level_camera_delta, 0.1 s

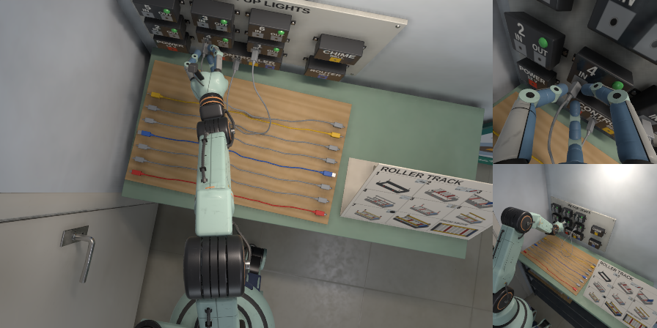R -86 940 368, -12 37 92, 98 16 6, 25, tips 0 -21 146, 17 10 146, -18 11 147. Base. Camera 2015, 2 100 8, 100 -2 0

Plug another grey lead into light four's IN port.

R498502496501498496501t500501500i500500500m500500500
